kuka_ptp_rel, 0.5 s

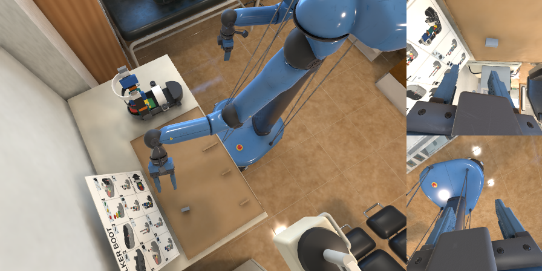R joints 1 -46 140 0 -94 0, 166 -216 103, 0 0 -100, 0 -100 0, 72. L joints 8 21 77 -46 -92 -102, 556 440 148, -2 72 -69, -100 -1 2, 54. Torso joints 755. Base. Camera 421 591 1121, -5 -34 -94, -98 18 -1

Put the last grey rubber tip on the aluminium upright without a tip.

R: PTP_REL {A1 0.05, A2 0.03, A3 -0.02, A4 0.00, A5 -0.02, A6 -0.05}
L: PTP_REL {A1 8.87, A2 -1.93, A3 -9.69, A4 -3.41, A5 11.27, A6 7.81}
